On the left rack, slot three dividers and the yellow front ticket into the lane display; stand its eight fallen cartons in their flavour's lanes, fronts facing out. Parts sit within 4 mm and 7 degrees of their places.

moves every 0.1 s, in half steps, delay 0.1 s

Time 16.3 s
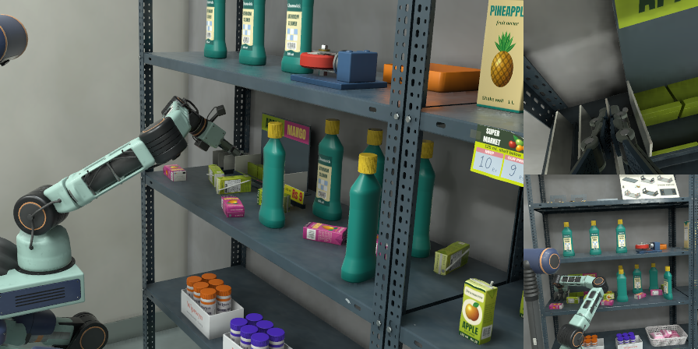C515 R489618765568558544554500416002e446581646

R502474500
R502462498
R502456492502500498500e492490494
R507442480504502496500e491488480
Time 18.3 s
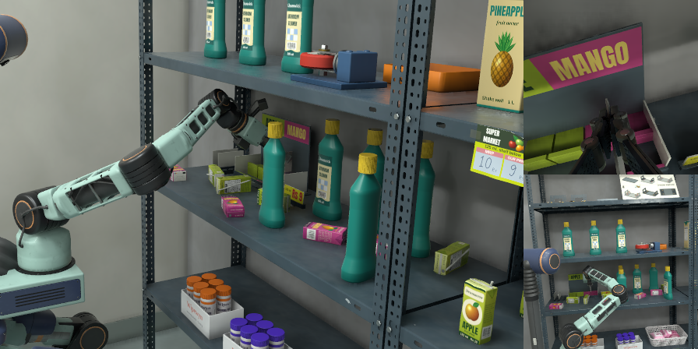C515 R521606719569558543554499416002e441591610

hold
hold
R502500500
R504502504
R508502506
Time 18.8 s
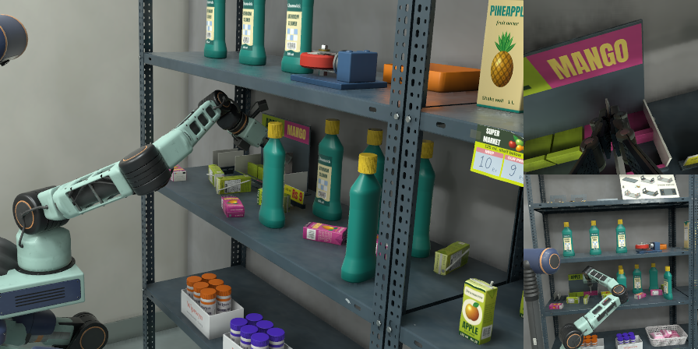C515 R521606720569558543554499416002e441591611

R510502508
R510500508500498500500
R506502506
R502506502
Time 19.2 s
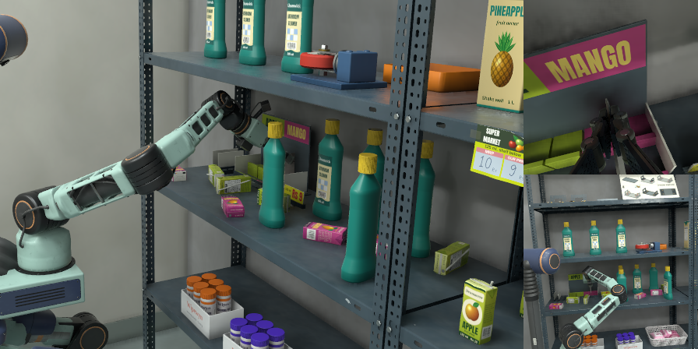C515 R523606721569558544554499416002e442591612

R500510500
R500512500
R500512500
R500512500
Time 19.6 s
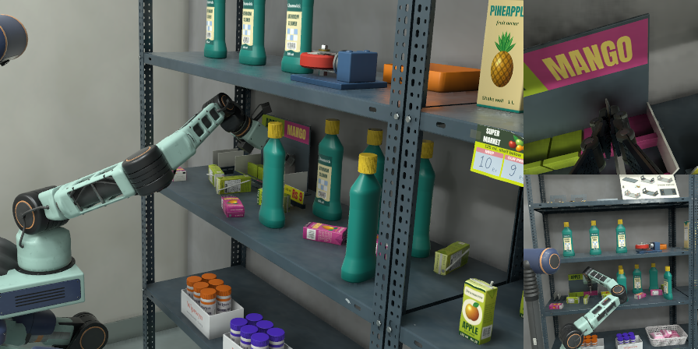C515 R523609721569558544554499416002e442592612

R500512500
R500512500
R500512500
R500512500
